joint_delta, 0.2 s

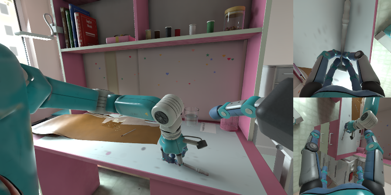R joints 56 29 -24 130 70 -89 70, 385 -21 240, 22 72 -66, 91 9 40, 126, tips 0 -73 123, 72 0 123, 0 72 123, -72 0 123. L joints 53 52 -54 113 -130 98 -36, 473 270 23, 27 20 -94, -12 -96 -24, 11, tips 0 10 121, 12 0 122, 0 -15 122, -9 0 122. Torso joints 321. Camera 217 -82 345, 40 89 -22, 91 -41 -4

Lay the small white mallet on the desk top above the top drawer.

L493497494492490488497489t500495497i489500494m500511494r512500493
